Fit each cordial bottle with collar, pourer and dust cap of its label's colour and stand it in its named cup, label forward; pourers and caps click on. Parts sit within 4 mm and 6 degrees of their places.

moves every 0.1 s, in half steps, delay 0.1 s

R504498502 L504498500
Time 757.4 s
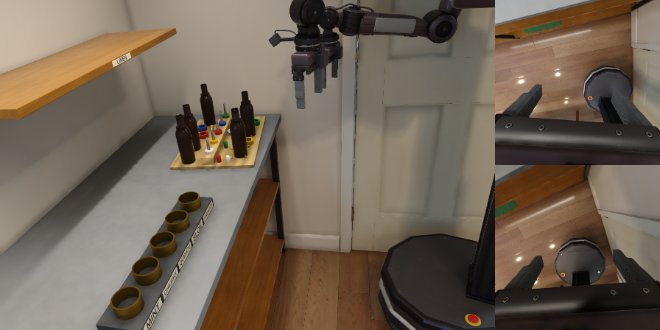C529 R561611580500600500550500586110e651571575 L531590486500600500550500586110e565481432

R511498496 L514498494
R524498487 L530496486
R543500477 L551496474
R561498468 L570496463
R574498459 L570496463
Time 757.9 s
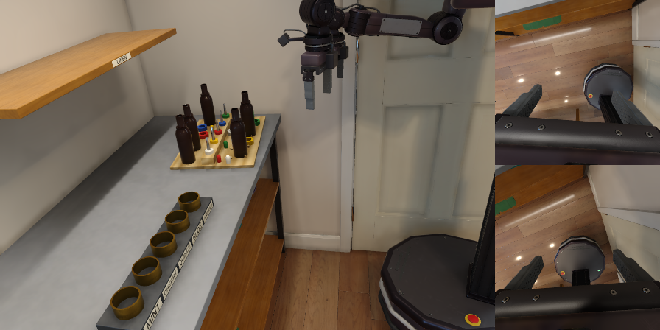C529 R567611577500600500551500586110e655573574 L538590482500600500551500586110e569483426

R581498455 L555496471
R580500457 L532498485
R571500462 L513498496
R557500471
R541500480
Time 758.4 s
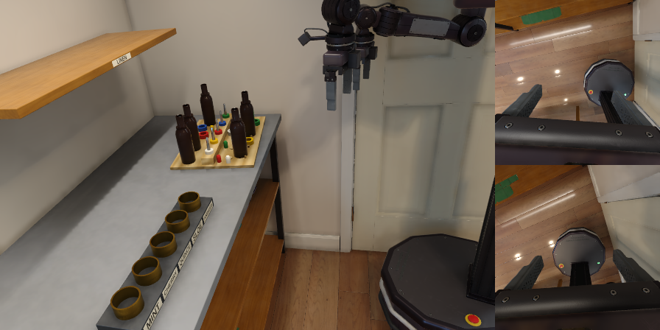C529 R587611565500600500551500586110e673577575 L548589477500600500551500586110e578495415

R524500487
R513500493 L503498499
hold
hold
hold
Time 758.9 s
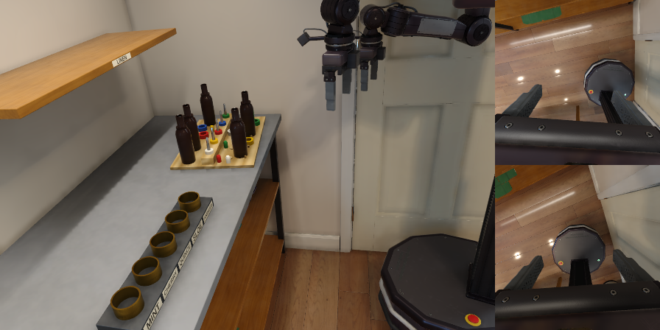C529 R592611562500600500551500586110e679577576 L548589477500600500551500586110e578495415

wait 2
R504498502 L506496501
R505498503
hold
L504498500
R502498501
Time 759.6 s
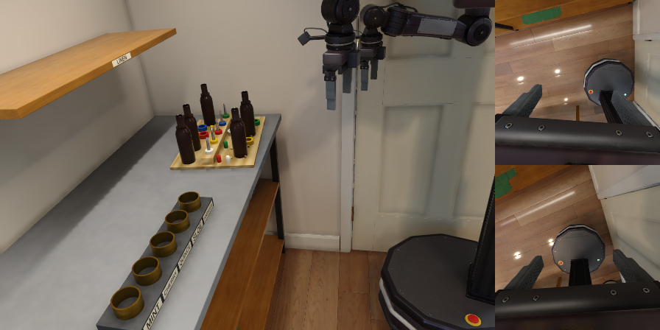C529 R592611563500600500551500586110e679577576 L548589477500600500551500586110e578495415

hold
B503501504
B508503511
B514505519
B519507527
B525509534
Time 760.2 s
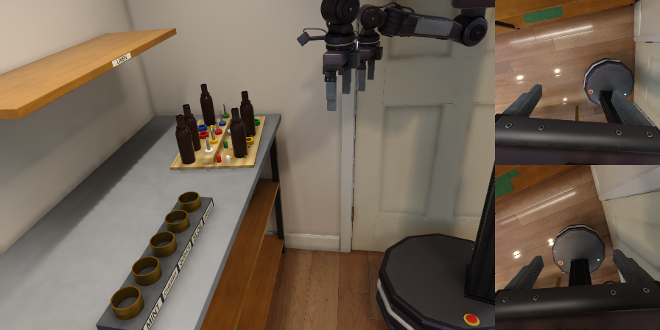C529 R588610561500600500548500588110e673577577 L547589474500600500548500588110e577495413

B530511541
B534513548
B537515554
B541517559
B545518564
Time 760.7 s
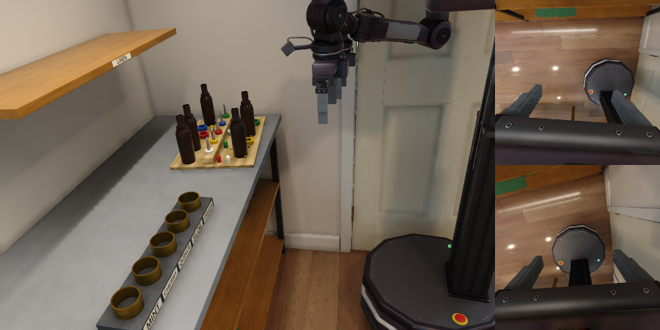C529 R562611550500600500533500595110e645577579 L536589457500600500533500595110e578495402

B548520568
B550521571
B552522574
B553522576
B554523578
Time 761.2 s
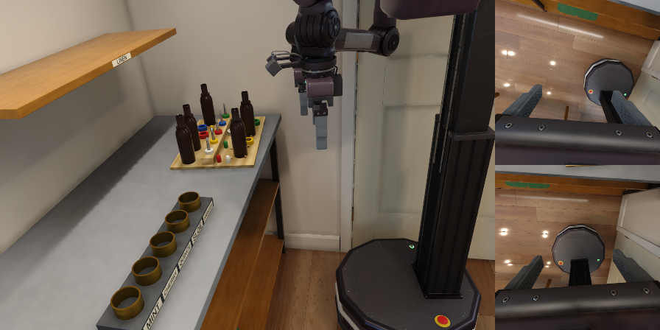C529 R528611523500600500507500600110e600577573 L527589427500600500507500600110e581495384

B554523578
B554523578
B553522576
B552522575
B550521572
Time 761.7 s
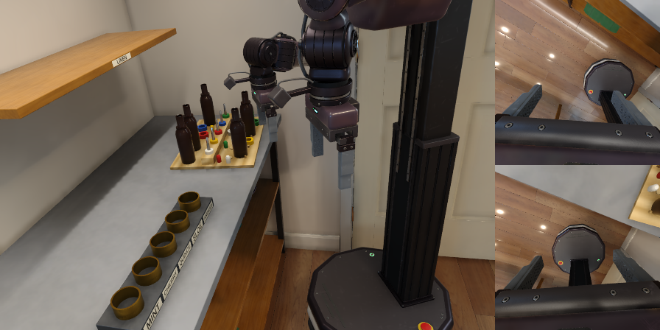C529 R499611483500600500477500597110e553577552 L527589391500600500477500597110e592496366

B548519568
B545518563
B541517558
B537515553
B533513548
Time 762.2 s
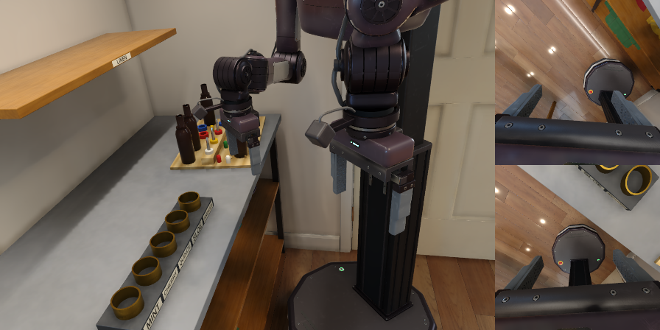C529 R485611444500600500453500588110e520577524 L535589362500600500453500588110e604496354

B529511541
B524509534
B519506526
B513504518
B508503511
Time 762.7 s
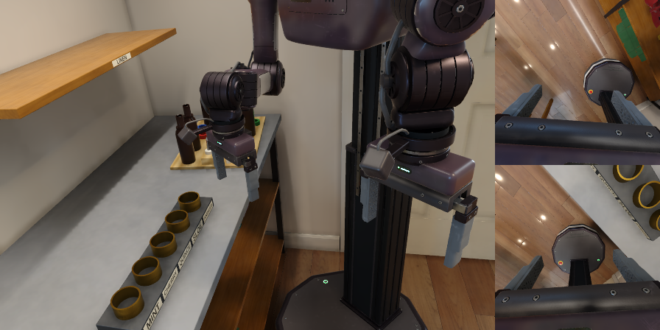C529 R481611419500600501441500580110e504577505 L543589346500600500441500580110e612495349

hold
hold
hold
hold
hold
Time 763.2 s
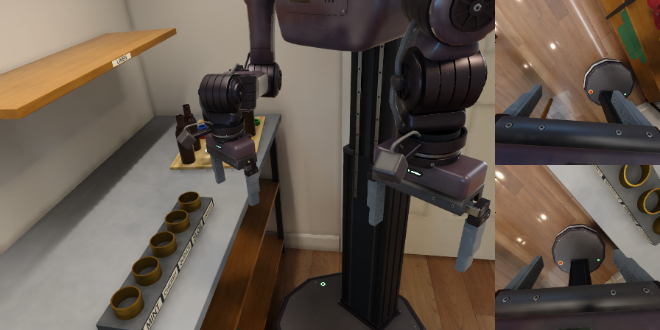C529 R481610417500600500439500579110e502577502 L544589344500600500439500579110e613495348

hold
R499500502
R496500504498496504500
R486500506498490508500
R475502505496484512500
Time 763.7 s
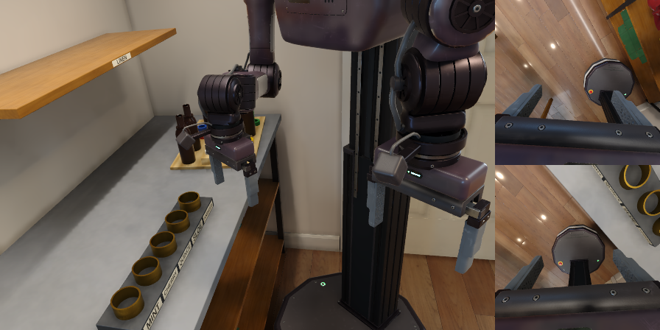C529 R480611416499600500438499579110e501577502 L544589344500600500439500579110e613495348

R462504504496480516500
R455504504496474521500
R448502505495466524500
R442498504496460527500
R437496504498454530500
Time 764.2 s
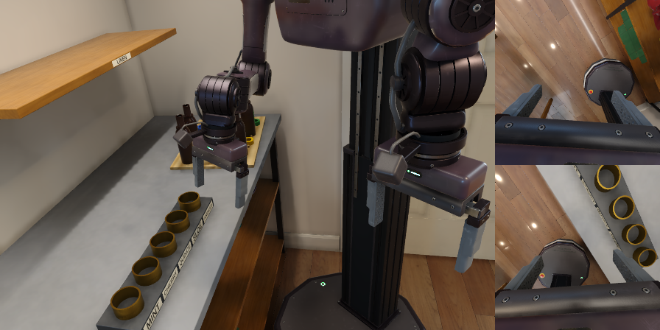C529 R470612417483598495423490563110e494576508 L544589344500600500439500579110e613495348

R435496505500448531500
R435494505501444534500
R437490509504440536500
R441488511507434535500
R445490515512430535500
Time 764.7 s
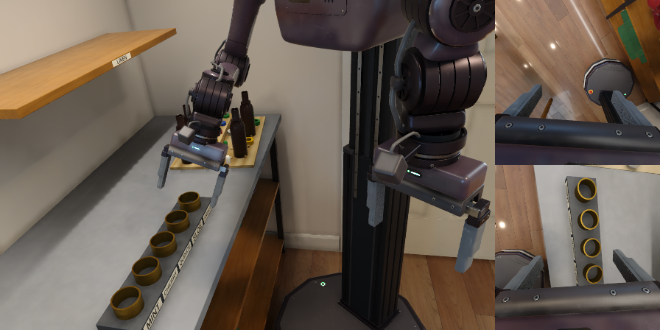C529 R452610418459589481409463518110e479570519 L544589344500600500439500579110e613495348

R452490521516426535500
R458492526520424532500
R466498537525424530500
R473500549529424528500
R478504561531424522500
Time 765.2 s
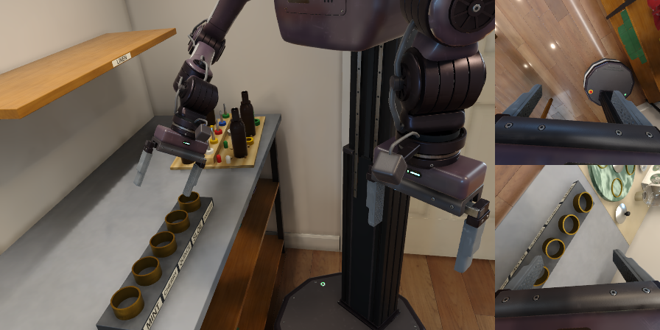C529 R439609424453580463437440451110e463554533 L544589344500600500439500579110e613495348

R483506574535426520500
R488508590537426516500e473410549
R494506602539430511500e478406545
R495504616540436504500e488408541
R500498625540440500500e498408539
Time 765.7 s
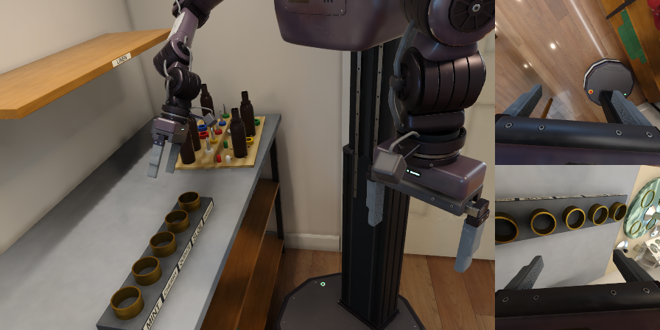C529 R435610445466586462499459409110e455531548 L544589344500600500439500579110e613495348

R504492634540444496500e505408534
R509486639540450491500
R513478639538456488500
R519470637535462484500
R523464632533468483500
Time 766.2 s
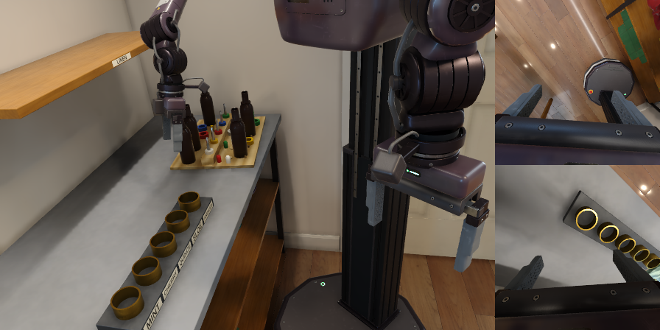C529 R436607482486598484546492411110e458505558 L544589344500600500439500579110e613495348

R528460623530474481500e531438518
R533456613526478479500e533446514
R534454602521484479500e534450513
R536456589519488480500e531456509
R536458576515490483500e530462506
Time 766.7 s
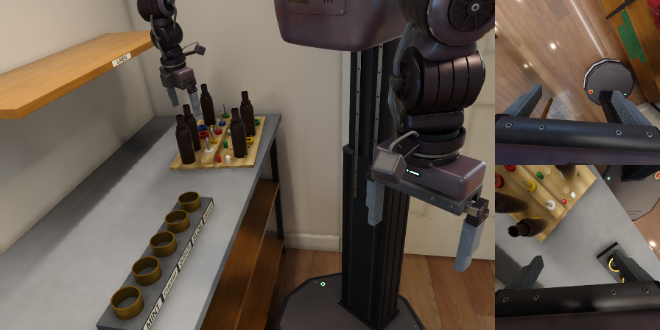C529 R444596515505599509566503425110e467485563 L544589344500600500439500579110e613495348

R532460565513494484500e529468505
R529464553510496485500e524474505
R528472543506498487500e518482500
R522478531504498491500e515486501
R516484521504498493500
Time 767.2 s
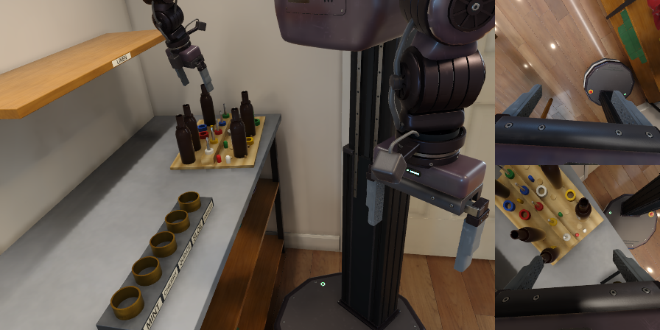C529 R453586531519596520570501429110e476476565 L544589344500600500439500579110e613495348

R510490512
hold
hold
R502500501
hold
hold
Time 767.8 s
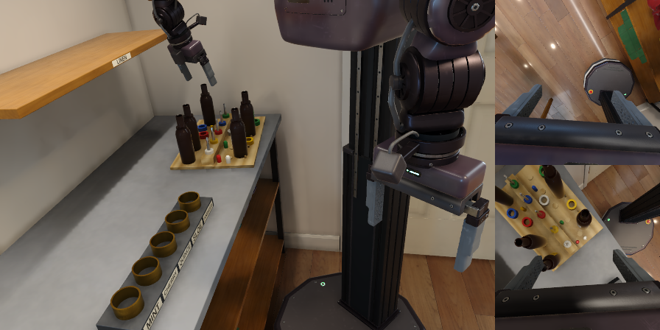C529 R455584534522595522571500430110e477474565 L544589344500600500439500579110e613495348

R504500500
hold
hold
R504500502
R504502504500504500500
R507502513499510502460e505484494
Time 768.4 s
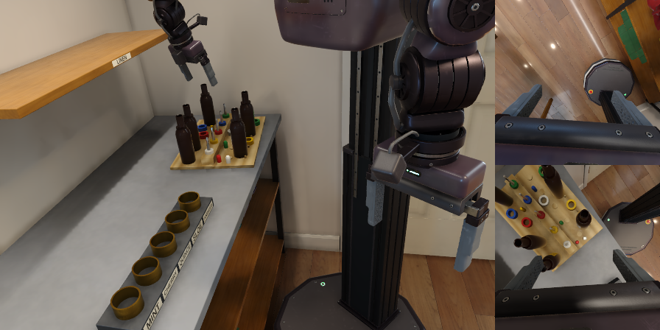C529 R455584534522595522571500429110e477474565 L544589344500600500439500579110e613495348

R521498539498530504460e539460497
R536496567496552507460
R546498590495570511460
R553502605494580513469
R553510609496584513500e596480501
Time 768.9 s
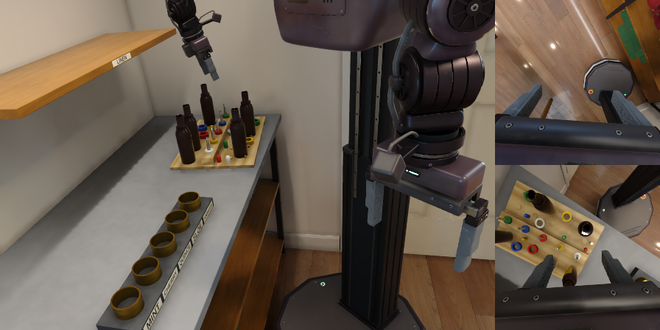C529 R463584550523597509533500406068e492464564 L544589344500600500439500579110e613495348

R552518611498586513500e585498505
R550526610501584512500e572512509
R549534607504582511500e549516509
R546548604505580512500e511510505
R545558603508576511500e480512508
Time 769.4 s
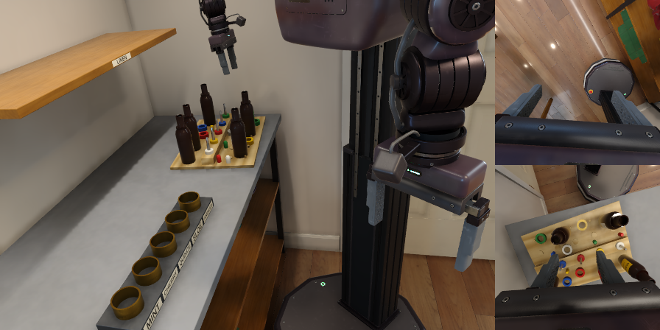C529 R476591580511599494455499411058e513463565 L544589344500600500439500579110e612495348

R544570596509570509500e466530519
R538582589508564506500e480558530
R533594577507554504500
R527600563507544504500
R521592544507532504500
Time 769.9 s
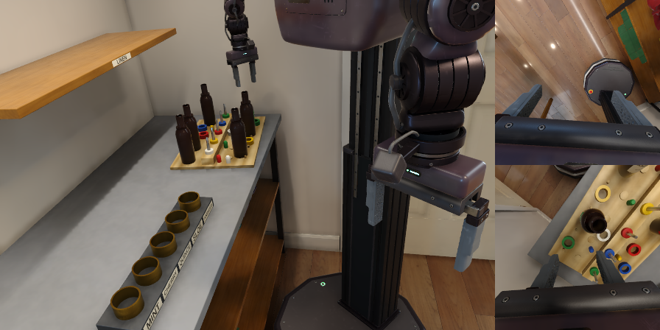C529 R487614604502600496412500452058e508476572 L544589344500600500439500579110e613495348

R513580529505520503500e527586518
R508572520504516502500e560598510
R508578515503514499500e567620500 Le498500499
R507588513503510499500e551632488
R505588507502506501500e528622480
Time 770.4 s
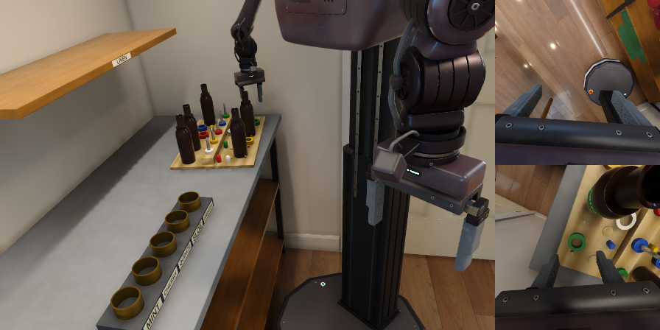C529 R490637611500600500405500470058e518504576 L544589344500600500439500579110e612495348

R504572502e511596479
R500552500500502500500e498568481
R498526499e496534489
Re499510497
hold
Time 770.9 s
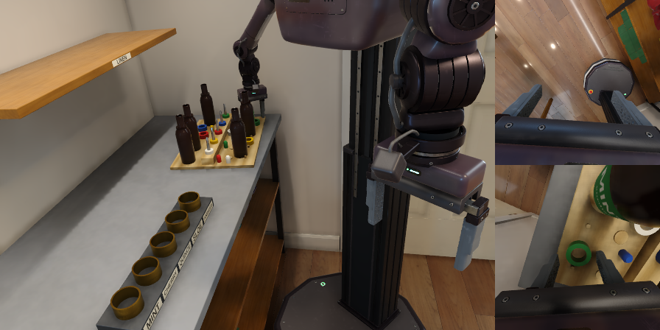C529 R491651612500600500404500472058e521527571 L544589344500600500439500579110e613495348

hold
hold
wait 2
R498498499
hold
hold
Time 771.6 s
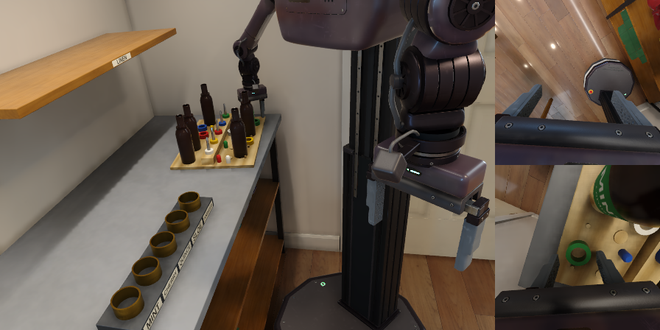C529 R490651612500600500404500472058e521527571 L544589344500600500439500579110e613495348

R501510498
R501520498
R500520500
R500516500
R501510498
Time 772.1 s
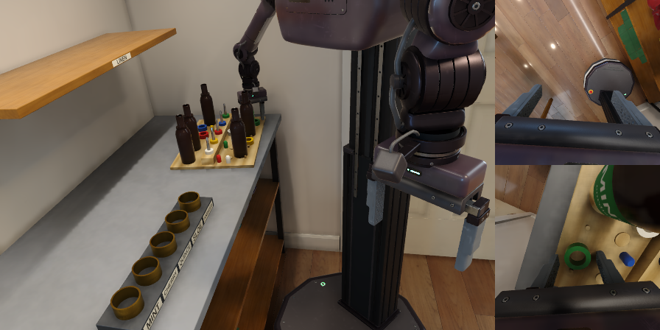C529 R490654612500600500404500472058e520530570 L544589344500600500439500579110e613495348

hold
hold
R502500501500500500460
R502500501500500500460
R500498500500500500460
hold
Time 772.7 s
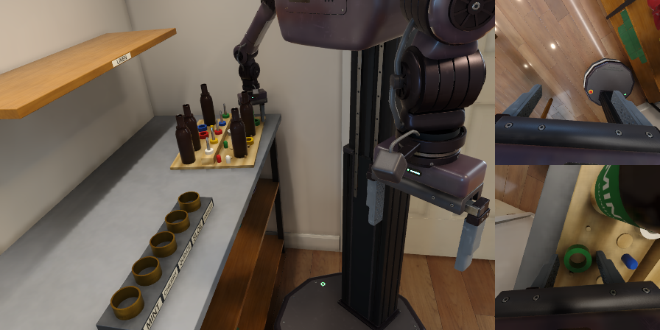C529 R490656612500600500404500472058e520532570 L544589344500600500439500579110e613495348

R503500499500500500460
R503500499500500500460
hold
hold
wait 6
R503482499
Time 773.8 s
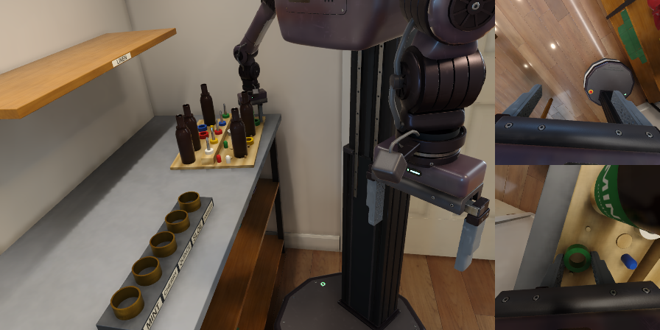C529 R490655612500600500404500472041e520531570 L544589344500600500439500579110e612495348

R503458499
R500428500
R501404498502500501500e534414517
R499390493e526388515
R498388486504500502500e512370513
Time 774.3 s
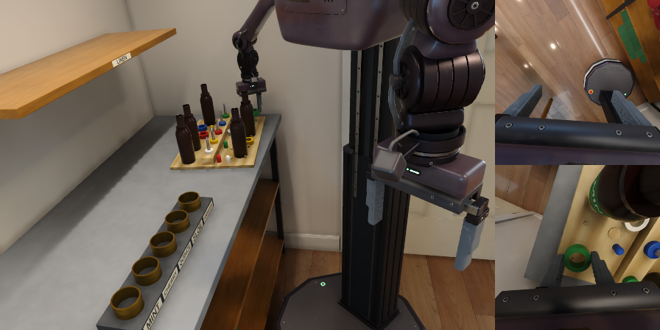C529 R490641612500600501404500472041e527518572 L544589344500600500439500579110e612494348

R495390479510500503500e495354502
R492394467513500504500e480350490
R488408449519498507500e469358478
R486426435525498508500e459378470
R485458423529500510500e447414476
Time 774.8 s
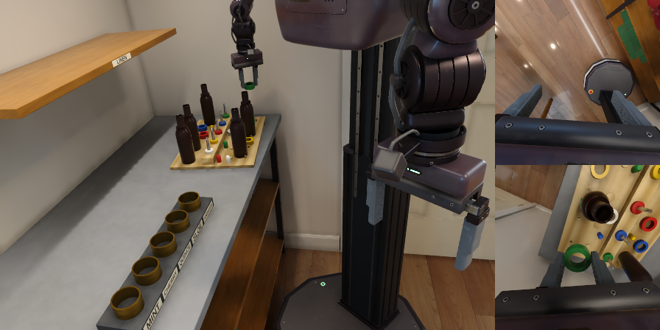C529 R489612604497599512404501472041e524480571 L544589344500600500439500579110e612494348

R484484420530500511500e439454487
R488504440525500508500e439488501
R493516465515500505500e449508508
R498514486e468510506
R501506498502500501500
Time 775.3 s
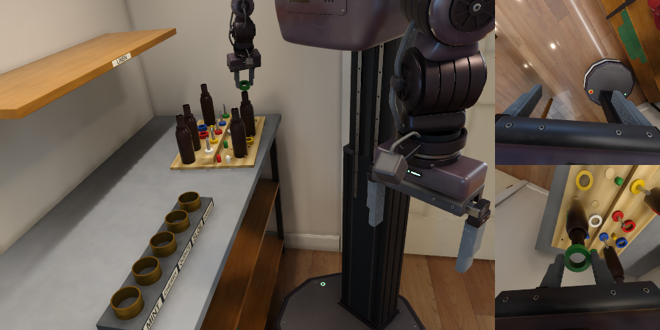C529 R485608586490593535404500472041e509468569 L544589344500600500439500579110e612494348

hold
hold
R503506499
R503512499e479508503
R500514500e470508503
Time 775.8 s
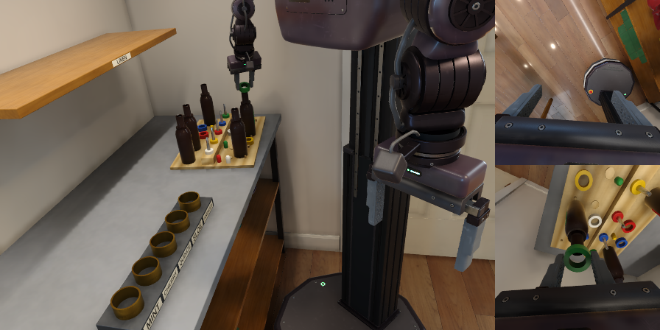C529 R485609586489593536404500472041e507469569 L544589344500600500439500579110e612494348

R501512503e468506502
R501508507498500499500e475502501
R499504511495500497500e477498497
R501502507484500496500e477490493
R502502505474500494500
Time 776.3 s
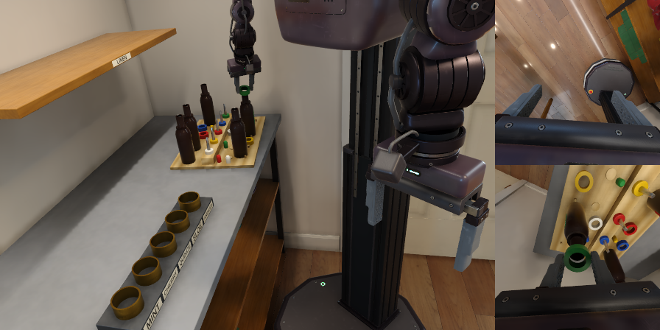C529 R484612587490593534404500472041e500471569 L544589344500600500439500579110e612494348

R501502503467500490500
R501504503467500490500
R502508501469500491500
R503514499473500491500
R503524499485500495500
